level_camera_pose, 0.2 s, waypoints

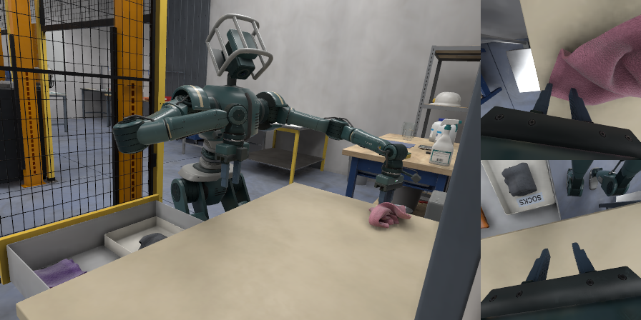R -8 289 898, 0 100 -1, 60 1 80, 44. L 581 394 1075, 0 100 0, -83 0 -56, 33. Base. Camera 568, 2 24 97, 100 -8 0
R498572474500600499560501580044 L645598519500600500417500444033 B500500500

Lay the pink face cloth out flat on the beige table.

hold
